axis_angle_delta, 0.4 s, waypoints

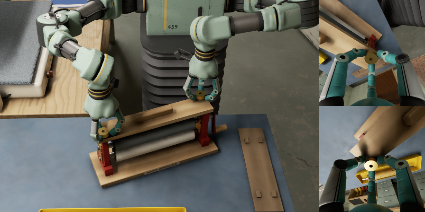R 583 -259 197, 0 0 -100, 78 62 0, 32, tips 0 -25 147, 20 12 146, -21 12 146. L 423 33 197, 0 0 -100, -100 8 0, 32, tips 0 23 147, 22 -11 147, -20 -13 146. Base. Camera 1491 -125 1148, -73 2 -68, 2 100 1

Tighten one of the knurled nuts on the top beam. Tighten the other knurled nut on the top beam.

right position: 0.1 0.0 0.1; rotation: 0.00 0.00 1.00 58.4; gripper: 4.3; thumb: 0.0 -0.6 0.0; index: 0.5 0.2 0.1; middle: -0.5 0.3 0.0
left position: -0.1 0.0 0.0; rotation: 0.00 0.00 1.00 58.4; gripper: 4.3; thumb: 0.0 0.7 0.0; index: 0.3 -0.3 0.0; middle: -0.5 -0.2 0.0
base: 0.0 0.0 0.0
